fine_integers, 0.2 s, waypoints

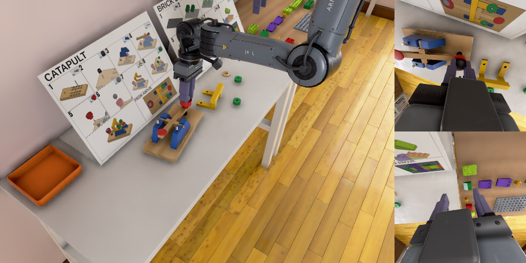R 380 -282 138, 0 0 -100, 0 -100 0, 60. L 388 296 86, -2 21 -98, 0 -98 -21, 21. Base. Camera -33 975 782, 33 -59 -73, -87 -49 1
37958,-28162,13777,31407,1,6,6000,38758,29603,8646,-29344,-21,316,2136,0,0,0

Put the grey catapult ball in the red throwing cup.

37953,-28164,13776,31406,2,4,6000,38752,29591,8650,-29348,-17,307,3436,-1,0,0
